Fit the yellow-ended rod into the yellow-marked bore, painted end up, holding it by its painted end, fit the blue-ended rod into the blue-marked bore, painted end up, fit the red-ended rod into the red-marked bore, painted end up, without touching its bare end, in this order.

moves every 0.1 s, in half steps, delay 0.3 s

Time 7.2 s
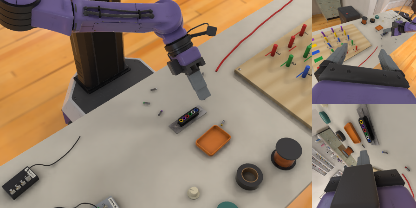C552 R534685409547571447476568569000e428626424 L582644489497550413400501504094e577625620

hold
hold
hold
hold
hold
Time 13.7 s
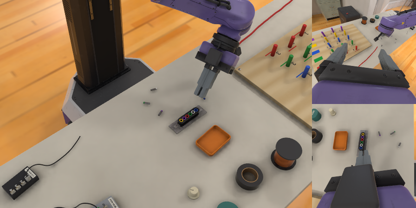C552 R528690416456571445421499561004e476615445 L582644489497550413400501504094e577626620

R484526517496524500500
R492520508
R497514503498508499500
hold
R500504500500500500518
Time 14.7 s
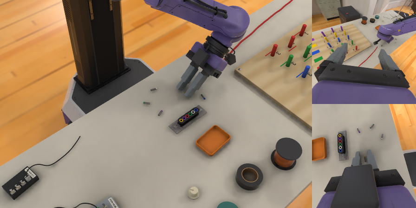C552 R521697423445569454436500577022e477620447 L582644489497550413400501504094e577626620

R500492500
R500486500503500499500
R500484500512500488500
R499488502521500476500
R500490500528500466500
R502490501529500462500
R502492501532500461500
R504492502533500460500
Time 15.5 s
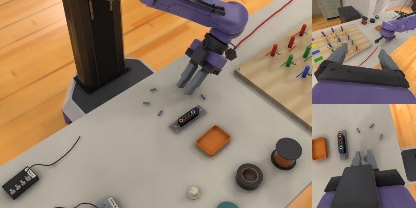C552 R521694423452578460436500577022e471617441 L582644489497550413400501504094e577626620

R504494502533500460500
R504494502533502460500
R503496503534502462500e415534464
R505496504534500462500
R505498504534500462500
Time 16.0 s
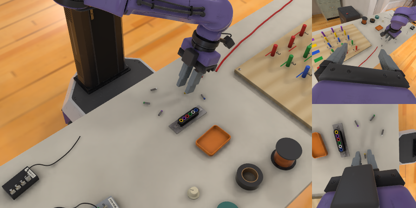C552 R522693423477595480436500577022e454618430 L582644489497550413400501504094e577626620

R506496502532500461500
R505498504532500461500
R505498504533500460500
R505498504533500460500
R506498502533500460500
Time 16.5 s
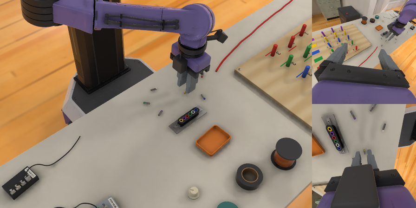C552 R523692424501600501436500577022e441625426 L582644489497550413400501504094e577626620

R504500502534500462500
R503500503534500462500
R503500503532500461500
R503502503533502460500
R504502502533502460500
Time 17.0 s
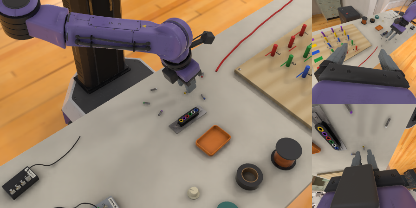C552 R524692425530592526436500576022e425634425 L582644489497550413400501504094e577626620

R502502501533500460500
R502502501532500461500
R502504501530500465500
R500504500522500475500
hold
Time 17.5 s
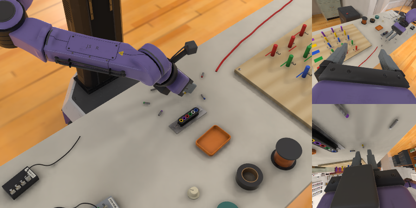C552 R525693426553572544436500577022e417643427 L582644489497550413400501504094e577626620

hold
hold
hold
R500510500
R498518499500498500500
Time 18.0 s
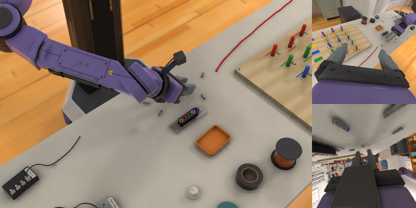C552 R525693426560561551436500577022e415646429 L582644489497550413400501504094e577626620

R498522499
R498518499
R498510499500498500500
hold
R500502500
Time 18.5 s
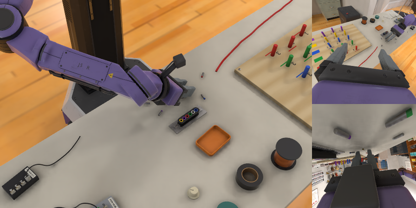C552 R525696426560561551435500576022e415647429 L582644489497550414400501504094e577626620

hold
hold
R500502500500500500478
hold
hold
hold
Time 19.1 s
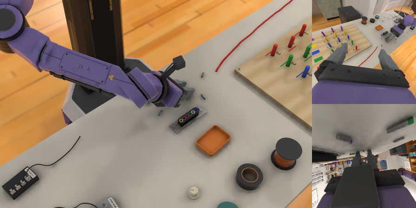C552 R525696426560561552434500576022e416647429 L582644489497550413400501504094e577626620

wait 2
R500488500
R500476500497500501500
R499462497483500499500
R498458495468502497500e473476497
R495458487458506502500e466470498
R491460476455512504500
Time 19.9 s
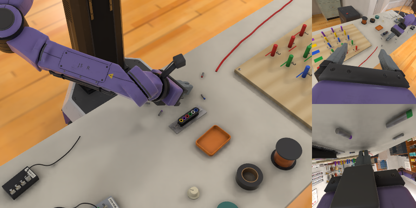C552 R525694425560562550435502576004e415646429 L582644489497550414400501504094e577626620

R487466464453516508500
R484474456453518508500
R482482451452516510500
R480490450450510509500
R485496463442476503500
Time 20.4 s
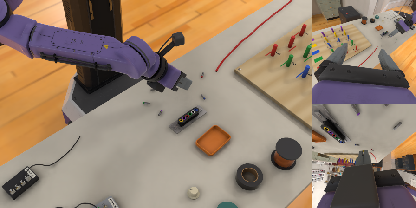C552 R523686420560576524440523576004e408639428 L582644489497550413400501504094e577625620

R492498479433438499500
R497500492427408497500
R499500497425396496500
R500500500424392496500e501492498
R500500500424390496500
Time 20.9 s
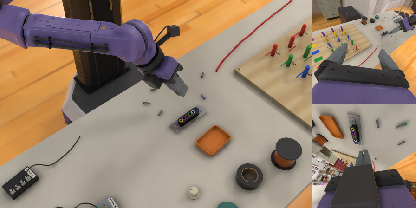C552 R520685414557582503426550545004e406634427 L582644489497550413400501504094e577625620

R500500500423390497500
R499500497425396498500
R493502482433428504500
R486508466443468511500
R482512455448498515500e498492499
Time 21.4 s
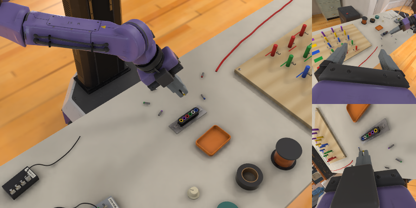C552 R520685413557582503427552455004e406632427 L582644489497550414400501504094e577625620

R482514451452512516500e505496498
R482520455454516517500e512500497
R486522461454518517500
R490522472456516516500
R494518482461514516500
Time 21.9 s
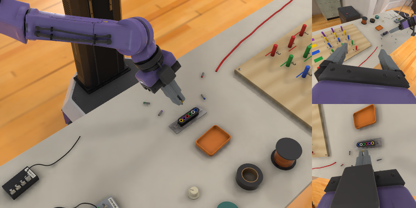C552 R517688405549584477429523433004e407630427 L582644489497550413400501504094e577625620

R498512490474508511500
R499508497
R498504499495502502500
hold
hold
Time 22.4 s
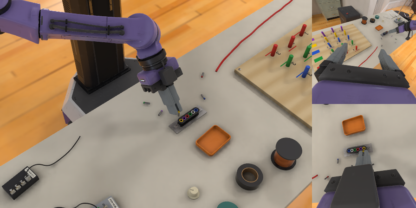C552 R516691402539580454423501436004e412630426 L582644489497550413400501504094e577625620

R500500500498500499500
hold
hold
hold
R508502491
R513504484
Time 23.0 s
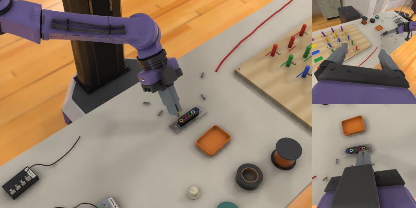C552 R515692402539579453423500436004e412630426 L582644489497550413400501504094e577625620

R513504484
R509504489
R503504497
R500504500
R500506500
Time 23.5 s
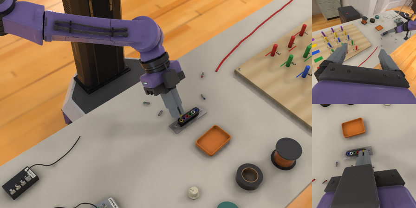C552 R517692399539579453423500436004e414631425 L582644489497550414400501504094e577625620

R500506500
hold
hold
hold
hold
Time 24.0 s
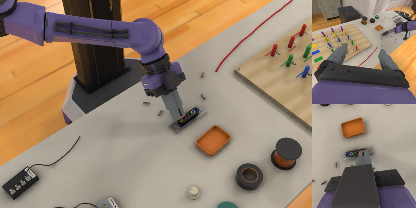C552 R517693399539579453423500436004e414631425 L582644489497550413400501504094e577625620

R500502500513500510508
R497504501524500521500e526490496
R497504501534500528500
R498504504537500531500
R499502502539500532500
R499500502539500532500
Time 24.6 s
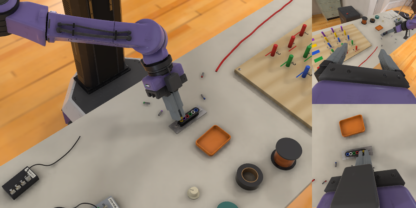C552 R517694399532587461423500436004e417630425 L582644489497550413400501504094e577625620

R499500502539500532500
R499498502537500531510
R499498502525500522508
hold
hold
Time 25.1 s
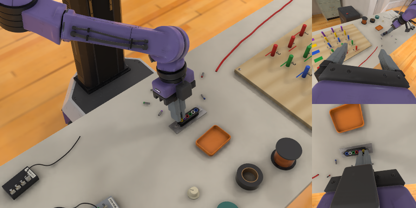C552 R517694400511599487423500436004e430626424 L582644489497550413400501504094e577625620

hold
hold
hold
R500492500
R502482501498502499509
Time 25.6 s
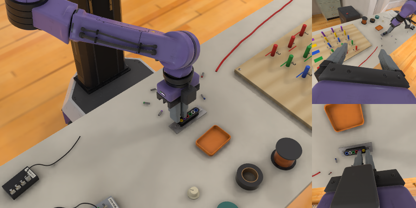C552 R517694400506600493423500436012e433625425 L582644489497550413400501504094e577625620

R508470508492506494500e494496498
R519464517482512490500
R543466536473516486500
R566470554468516482500
R581486570467516481500
R582502572467516480500
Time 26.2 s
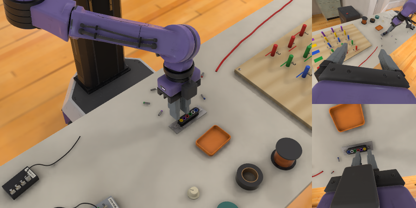C552 R518690401508599487421499439021e432624424 L582644489497550414400501504094e577625620

R572520561470516478500e552522511
R556532548474516480500
R535536530479516482500
R519532517487512486500
R508522508493508491500
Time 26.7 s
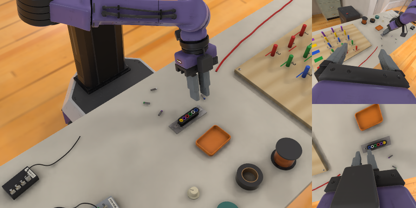C552 R534689414518591464414497450021e442626426 L582644489497550413400501504094e577625620

R501512503
hold
hold
hold
R500512500
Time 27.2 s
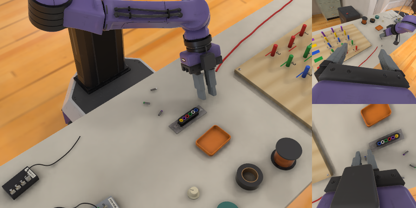C552 R537694417522587455410500456021e444629427 L582644489497550413400501504094e577625620

R500520500
R499524502
R500518500
hold
hold
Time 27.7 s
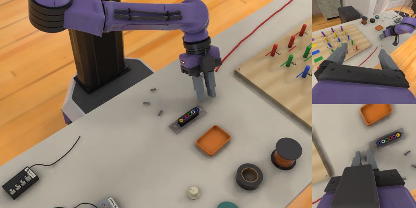C552 R537697417522587455410500456021e444630427 L582644489497550413400501504094e577625620

R500504500
R500504500500500500478
hold
hold
hold
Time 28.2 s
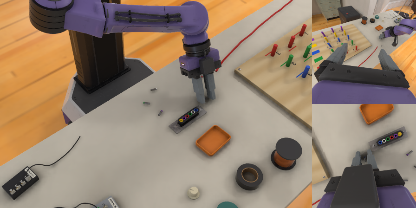C552 R537697417522587455410500456022e444630427 L582644489497550413400501504094e577625620

R500504500
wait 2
R500496500
R500490500500502500500
R494484504502516501500
R483482510504530502500
R468484519503542503500
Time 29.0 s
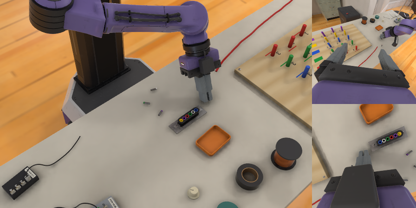C552 R537697417522587455410500456004e444630427 L582644489497550414400501504094e577625620

R456490527502546505500
R450496531500550504500e514494504
R450502531499550502500
R456508527498550499500
R463512521496548498500
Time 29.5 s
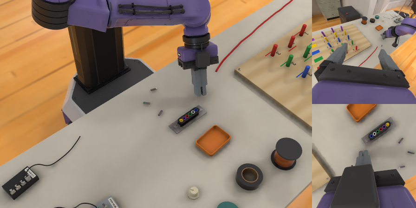C552 R531694421508588453402499481004e447627428 L582644489497550413400501504094e577625620

R474512515496542498500
R485512511496534498500
R491510505498522499500
R495508502
R497506501
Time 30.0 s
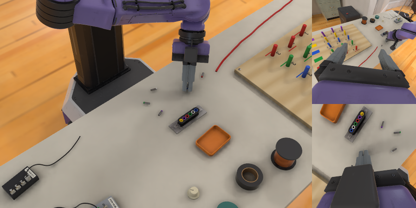C552 R524696425494587451401500513004e449628429 L582644489497550414400501504094e577625620

R500504500500500500518
hold
hold
hold
hold
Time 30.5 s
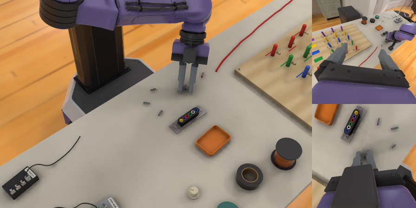C552 R523697425491587451402500518022e450628429 L582644489497550413400501504094e577625620

hold
R500494500
R500488500503500499500
R500484500517500496500
R500484500531500494500
R499488502543500492500
R499490502547500492500
R500492504550500491500
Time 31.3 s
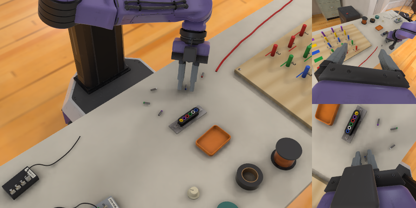C552 R523695425492590457402500518022e448628428 L582644489497550413400501504094e577625620

R502492505551500492500e469526496
R501494507551500492500e470532498
R501494507550500491500
R501494507550500489500
R501494507550500489500
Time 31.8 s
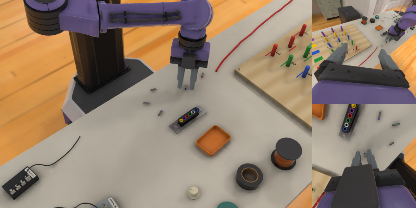C552 R523694426498599490402500518022e441632427 L582644489497550413400501504094e577625620

R501496509550500491500
R501496509550500491500
R502498510550500491500
R503496508550500491500
R501498507551500492500
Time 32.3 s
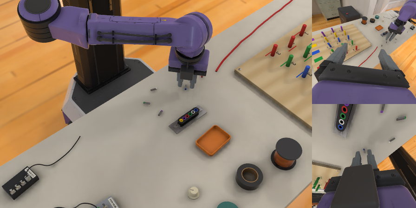C552 R523693428504597525402500517022e438637427 L582644489497550413400501504094e577625620

R501498507551500492500
R501500507550500491500
R501502507550500491500
R500502504548502490500
R499504502545502491500
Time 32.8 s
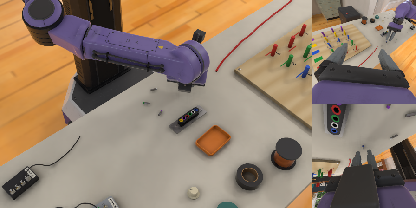C552 R524692429509583555402499517022e440640428 L582644489497550413400501504094e577625620

R500504500531500494500
R500502500517500496500
hold
hold
hold
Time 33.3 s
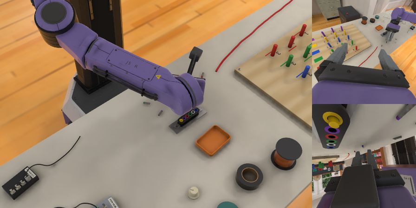C552 R524693430514562577402500518022e446644431 L582644489497550414400501504094e577625620

R500512500
R500520500500502500500
R500522500
R498518499
R498510499500502500500
R500506500
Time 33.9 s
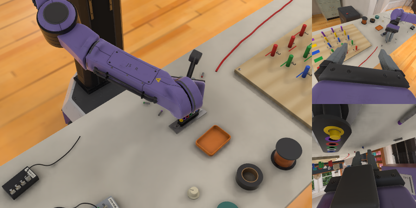C552 R524694430514562577402500518022e446645431 L582644489497550413400501504094e577625620

R500502500
hold
R500502500500500500478
hold
hold
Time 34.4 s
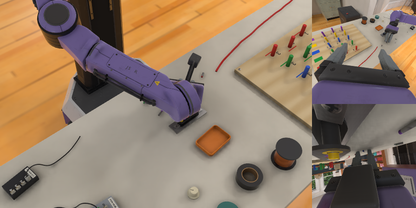C552 R524696430515562577402500519022e446646432 L582644489497550413400501504094e577625620

hold
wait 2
R500490500
R500478500498500499500
R500468500489496491500
R501466498478492480500
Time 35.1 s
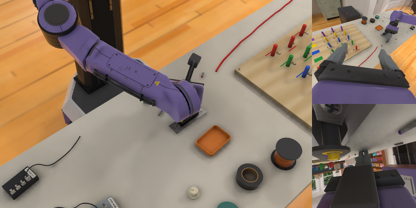C552 R524696430515561577402500519004e446646431 L582644489497550413400501504094e577625620

R500468496468490473500
R499470491462490473500
R500472489459490474500
R502474486458490476500
R501478483457490477500e457494493
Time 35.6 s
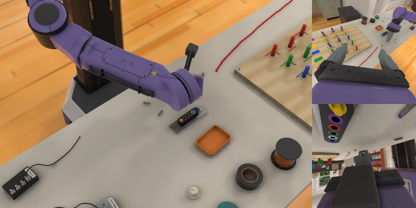C552 R524691430519569570402512514004e438643429 L582644489497550413400501504094e577625620

R501482478457488477500
R501486477457488479500
R502490475456488481500
R503492473455486483500
R503496473454486485500
